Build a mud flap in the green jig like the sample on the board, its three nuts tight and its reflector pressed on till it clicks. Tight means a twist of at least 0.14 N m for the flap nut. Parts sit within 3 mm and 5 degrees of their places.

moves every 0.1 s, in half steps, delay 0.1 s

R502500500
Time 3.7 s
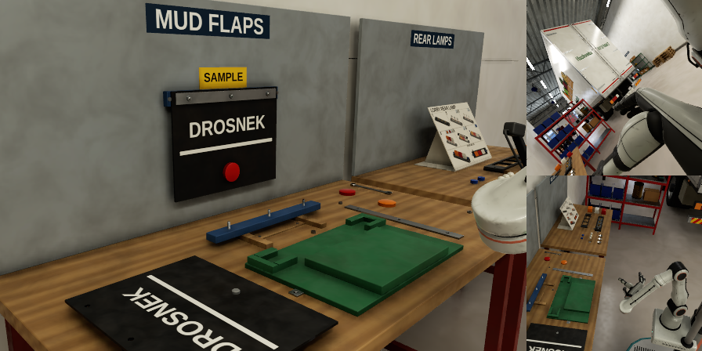C513 R643544450541509591590483460136t521485675i530648677m506649678r482650673l460647646e652476371

hold
Ri501500500m501500500r500485502l500497502
Ri503500500m502500500r501441491l502469509
Ri503500500m503500500r502417458l509424494
Rr503432425l510415454
Rr502470436l506448436
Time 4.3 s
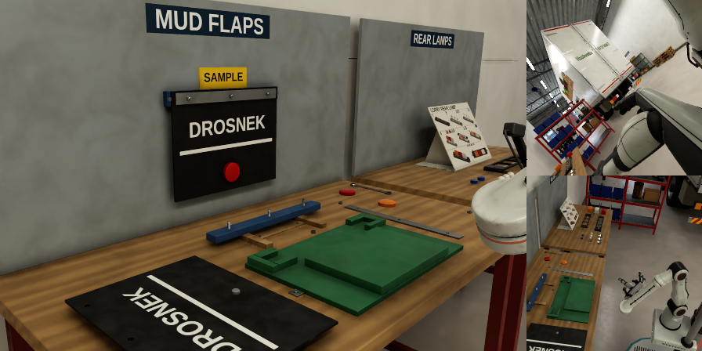C513 R643544450541509591590483460136t521485675i533648677m508649678r484571645l467585649e652476371

Rl501487452
Rr501500492l500501482
Rr501500497l501500497
Rl501500497 B502502500
Rl501500497 B507506502
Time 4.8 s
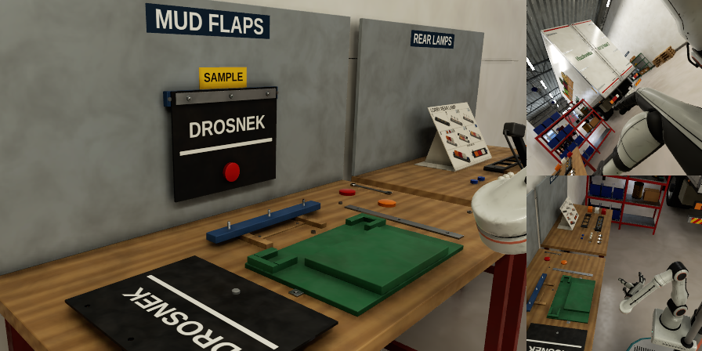C513 R643544450541509591590483460136t521484675i533648677m509649678r486557595l470554589e652476371

B514512504
Ri501500500l501501498 B522518505
B528523506
Rl500501499 B534528508
B539533510
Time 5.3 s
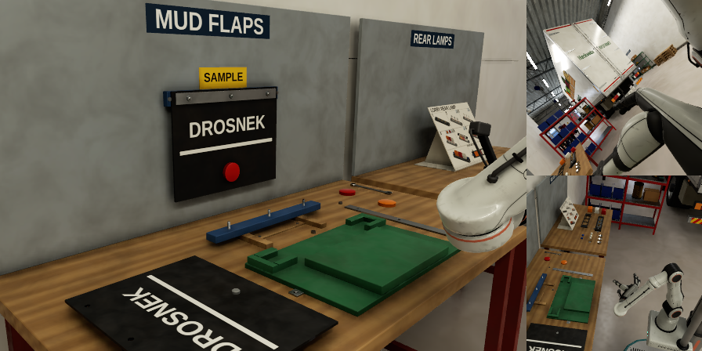C513 R628544453540509591591483462136t521484675i534648677m509649678r486557594l470555585e640476373

B544537511
B548540511
B550542512
B552544512
R502498500 B553545513
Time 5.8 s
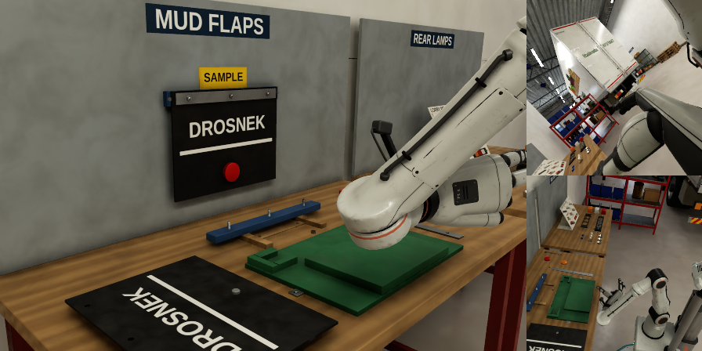C513 R591544457536509593592483466136t521484675i534648677m509649678r486557594l470555585e608476378

B553545513
B552544513
B551543512
B548540511
B543536510
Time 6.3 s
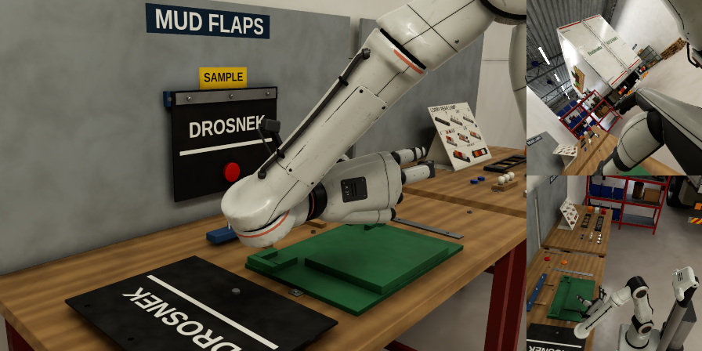C513 R549544460532509594594482470136t521484675i534648677m509649678r486557594l470555585e570476381

B539533509
B534529508
B528523507
B521518506
B514512504
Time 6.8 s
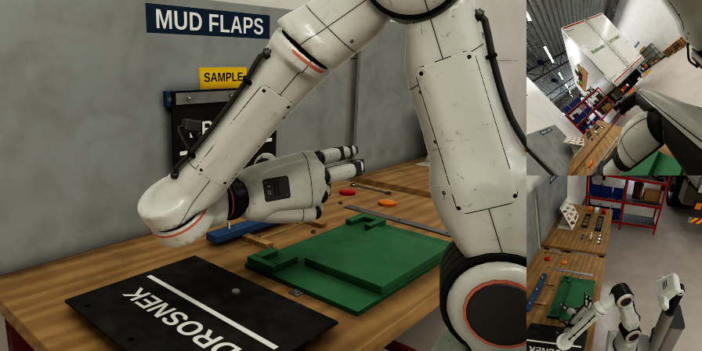C513 R522544461529509595595482473136t521484675i534648677m509649678r486557594l470555585e543476383

B507506502
hold
hold
hold
hold
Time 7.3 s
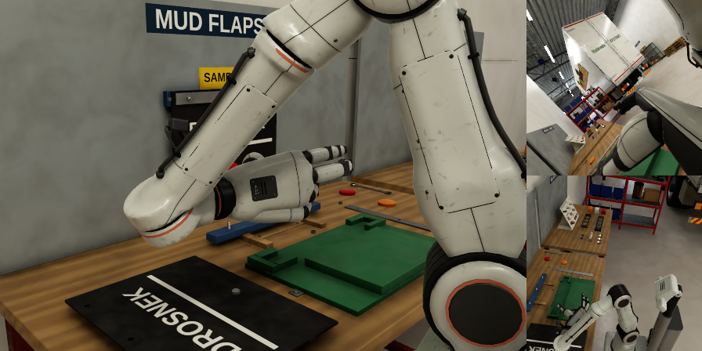C513 R518544461528509596595483474136t521484675i534648677m509649678r486557594l470555585e538476383

R500498508494504501500t500503501i500494501m500497500
R500498518484506504500t500509501i500488501m500491500
R497496532472510505500t500512501i500486500m500488500
R495492545460514506500t500511500i500489500m500488500
R492490560451514510500t500511500i500489500m500488500
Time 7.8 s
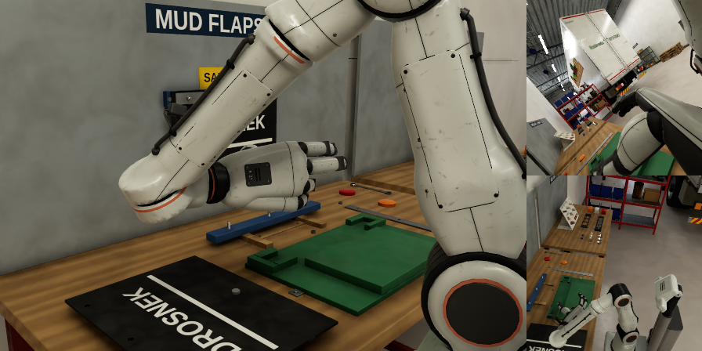C513 R518544465534524591594481471119t522495677i534634678m509638678r486557594l470555585e540476384

R490490568444510514500t500512500i500487500m500488500
R488490569440504515500t500513500i500488500m500488500
R486492567438496515500t500512500i500488500m500488500
R485494565440488517500t500511500i500488500m500488500
R483496564443482518500t500510500i500495500m500488500
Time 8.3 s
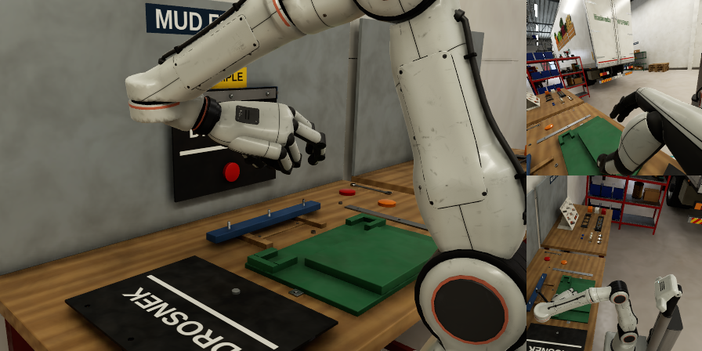C513 R514545482532571562595477477082t521514677i534615678m509619678r486557594l470555585e542476389

R480500561445474518500t500510500i500495500m500495500
R477504559449468517500t500503500m500495500
R477508555453464518500t500503500m500497500
R474510552455460519500t500502500i500498500l500500499
R473512550457454519500t501514498i499493499m500494498r499501497l500501497
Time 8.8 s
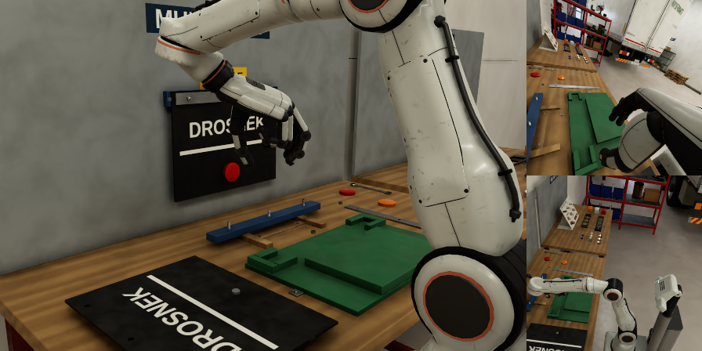C513 R506548496508597523599490512063t521524677i534608678m509608678r486557594l470555585e541478398

R473516550461452518500t500501500i500499500m500499500r500501500l500500499
R473518550465448519500i500502500r500500501l500500501
R473522550469446518500
R477524549474444519500
R477526551478442518500l501500500
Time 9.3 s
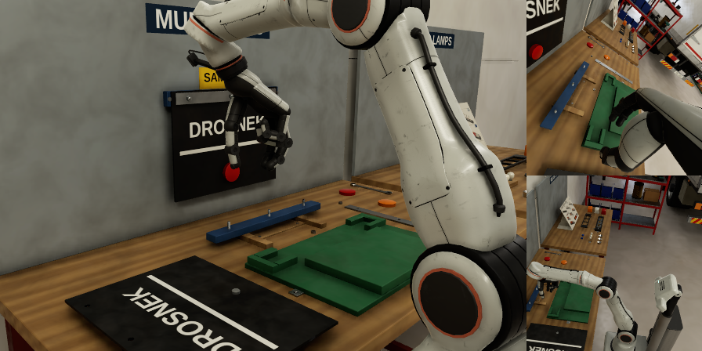C513 R497554508490598486582516554060t521526677i534607678m509607678r486557594l469556585e539483409

R482526552482442519500
R484530553486442518500
R487534555490442519500
R490536558495440520500
R495540563498438519500
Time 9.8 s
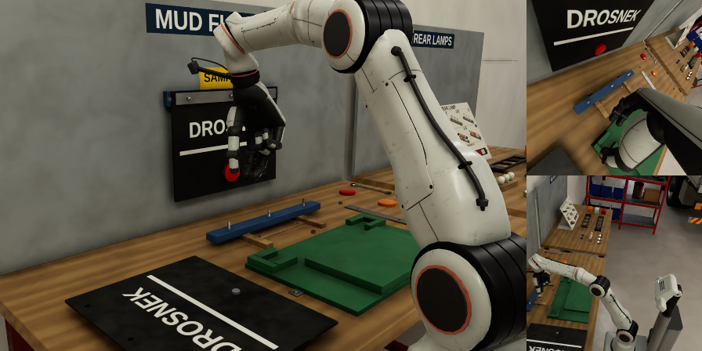C513 R492561522489592463538538584060t521525677i534607678m509607678r486557594l470556585e539490422

R499542564504440517500
R502546567509442518500
R508548574514442517500
R515552579518442516500
R520554582522444515500
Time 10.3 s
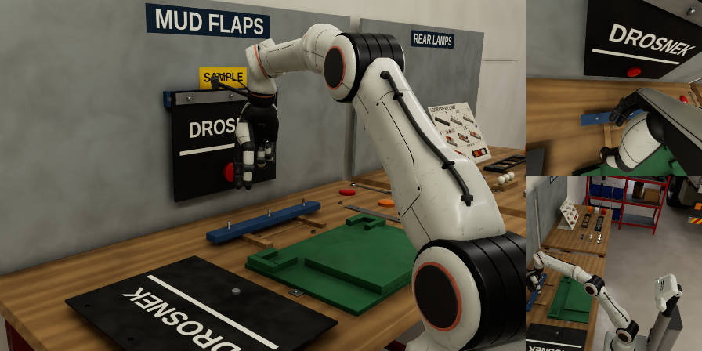C513 R493573541498593464480535591060t521525677i534607678m509607678r486557594l470556585e541501436

R527556586528448514500
R531554585532452513500
R531548577531460509500
R531542567528468505500
R526534553524478504500
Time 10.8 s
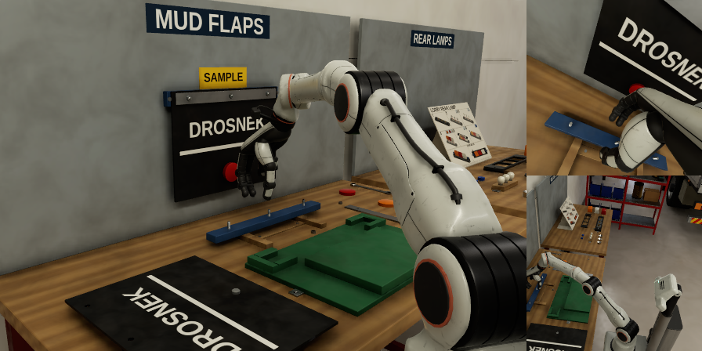C513 R501587565501599487438511578060t521525677i534607678m509607678r486557594l470556585e547515449

R520526538519484503500
R514516523513490503500
R507510511509494502500
R503504503
hold
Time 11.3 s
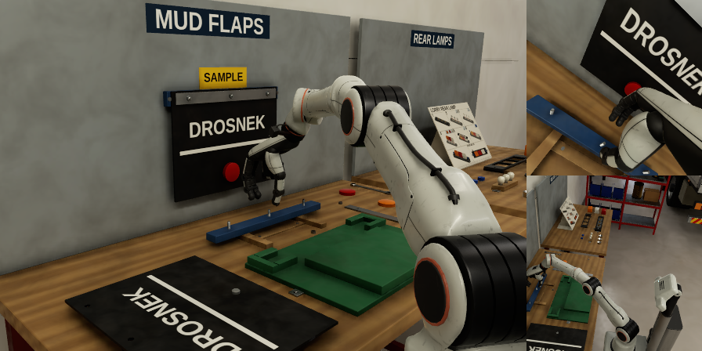C513 R505592574500600500429500570060t521525677i534607678m509607678r486557594l470556585e551521453

hold
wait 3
R499496494
hold
R501496494
hold
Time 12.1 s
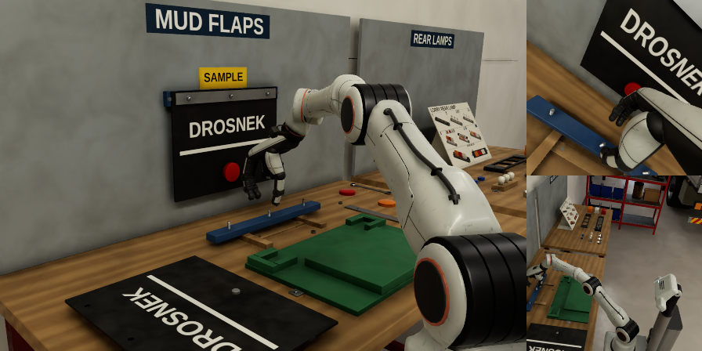C513 R505592574500600500429500570060t521525677i534607678m509607678r486557594l470556585e551520452

hold
hold
R503508495
R506520492
R512534489
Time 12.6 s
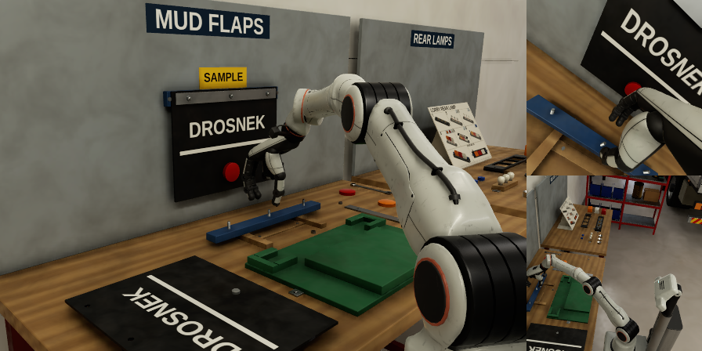C513 R505593574500600500429500570060t521525677i534607678m509607678r486557594l470556585e551520452

R511542487
R509546487500502498500
R504540493
R501528496500500500500
R500518498
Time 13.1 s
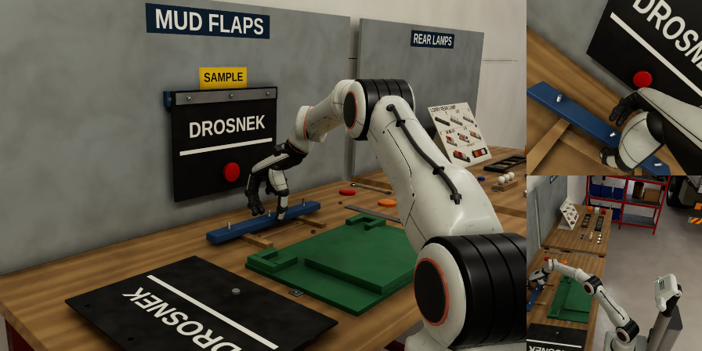C513 R507604572500600500429501571060t521525677i534607678m509607678r486557594l470556585e551519451

hold
hold
hold
R501498496
hold
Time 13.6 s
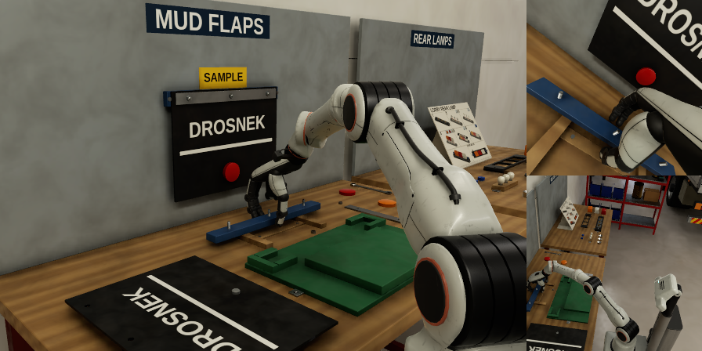C513 R507607572500600500429500571060t521525677i534607678m509607678r486557594l470556585e551520452

hold
hold
hold
R500496498
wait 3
Rt500505500i500495500m500495500
hold
Rt500505500i500495500m500495500
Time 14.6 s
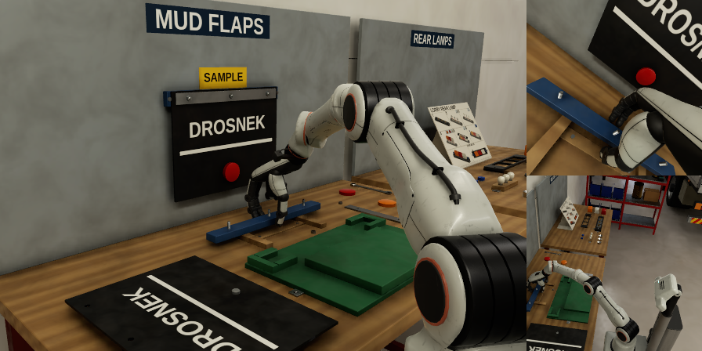C513 R507606572500600500429500571055t521528677i534604678m509604678r486557594l470556585e551520452

Rt500504500i500496500m500495500
Rt500504500i500496500m500495500
Rt500504500i500496500m500495500
Rt500504500i500496500m500495500
Rt500504500i500496500m500495500
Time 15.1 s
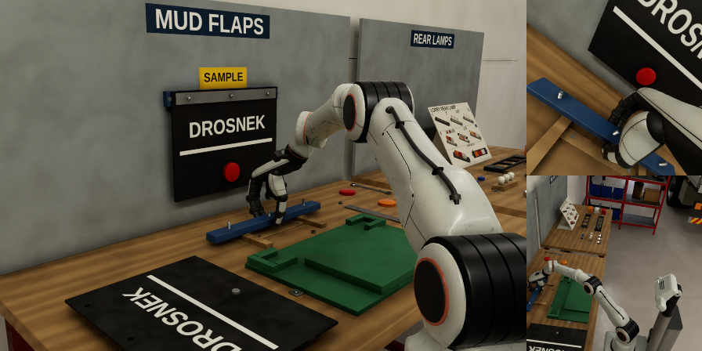C513 R507606572500600500429500571042t522534677i534598678m509597678r486557594l470556585e551520452

Rt500505500i500496500m501500500
R501498498t500505500i500499500
Rt500509498i499496499m500494498r500500499l500500499
Rt502528491i498486496m499483494r500501496l500500497
Rt504545481i497476492m498475489r500500496l501500496
Rt505550478i497474491m498473488r500500496l501501496
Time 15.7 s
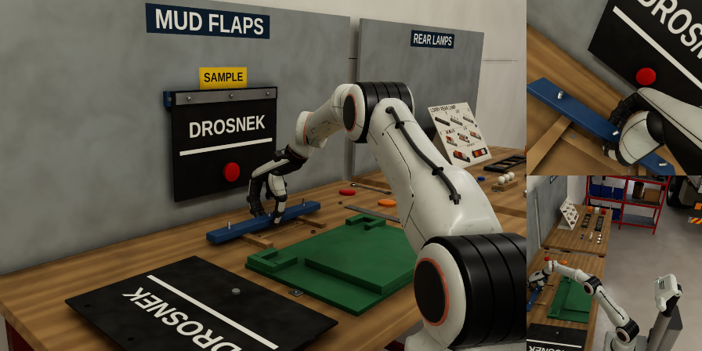C513 R507606572500600500429500571034t522539676i533594678m509594678r486557591l470556583e551520452

R501494498t506550478i497474491m499473488r500500496l501501496
R503490497r500500496l501501497
R506484492r500501496l500501497
R511472485r499501496l500501497
R519460477
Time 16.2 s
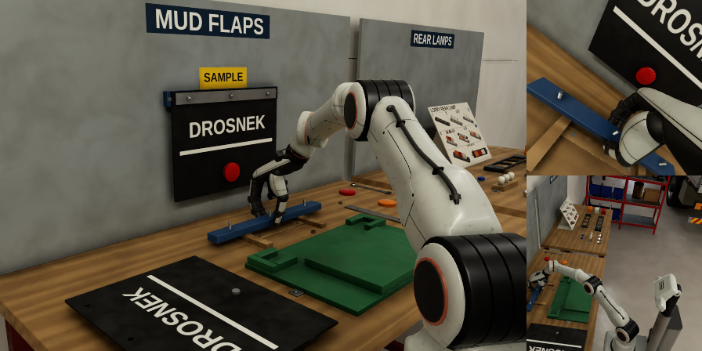C513 R509606571500600499429501571033t522540676i534594678m510594678r486558585l470557577e552519452

R533454465r499501496l500501497
R548452451
R559456438
R569468427r500502498l500501498
R575482420
